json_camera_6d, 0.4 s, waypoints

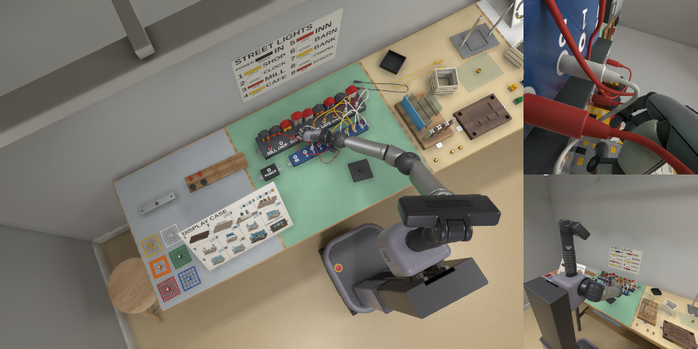R 182 -204 1726, -38 -55 74, -92 30 -25, 13, tips 15 22 91, 14 58 91, 6 37 62, -9 34 57. Base. Camera 1687, -9 -27 -96
{"arm": {"position": [0.182, -0.204, 1.726], "rotation": [0.088, 0.779, 0.621, -0.921, 0.301, -0.247], "gripper": 0.013, "thumb": [0.015, 0.022, 0.091], "index": [0.014, 0.058, 0.091], "middle": [0.006, 0.037, 0.062], "ring": [-0.009, 0.034, 0.057]}, "base": [0.000, 0.000, 0.000]}

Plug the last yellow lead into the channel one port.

{"arm": {"position": [0.195, -0.175, 1.666], "rotation": [0.156, 0.863, 0.480, -0.921, 0.303, -0.246], "gripper": 0.012, "thumb": [0.015, 0.022, 0.090], "index": [0.014, 0.056, 0.091], "middle": [0.006, 0.037, 0.063], "ring": [-0.009, 0.034, 0.057]}, "base": [0.000, 0.000, 0.000]}
